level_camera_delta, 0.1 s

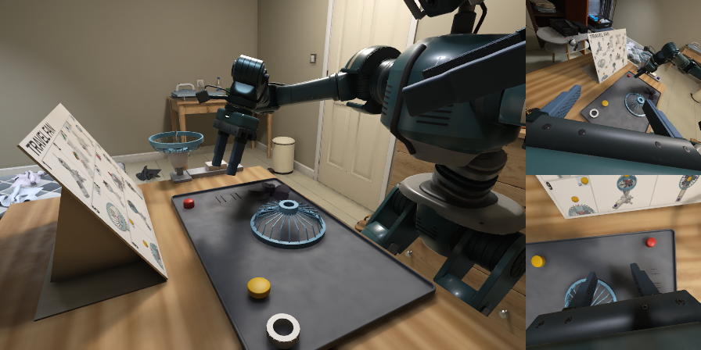R -84 216 618, -27 95 -18, -57 0 82, 60. L 142 14 252, -74 44 52, 54 -9 84, 110. Base. Camera 362, 1 36 93, 100 -2 0

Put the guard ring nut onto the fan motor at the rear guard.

R519509454500483500500 L500500500 B500500500
